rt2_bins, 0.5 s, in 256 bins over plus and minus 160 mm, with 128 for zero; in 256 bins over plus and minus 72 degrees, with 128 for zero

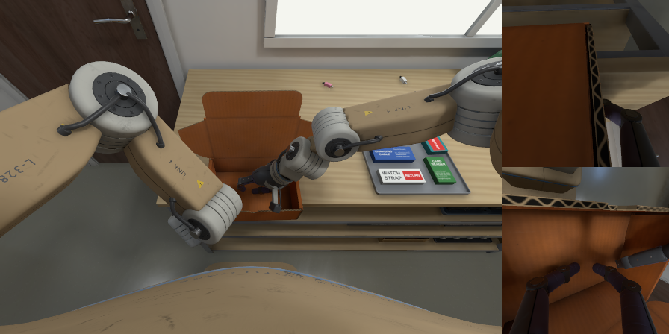R 351 2 844, 13 47 -87, -1 88 47, 18, tips 0 -16 144, 0 19 146. L 365 108 838, 67 1 -74, -2 100 0, 7, tips 0 14 145, 0 -9 144. Base. Head 0 58. Camera 84 -1 1401, 52 0 -85, 0 -100 0

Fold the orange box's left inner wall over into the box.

0 128 128 128 128 128 128 158 128 128 128 128 128 128 128 128 126 128 127 128 255 128 123 126 128 135 125 128 128 128 128 128
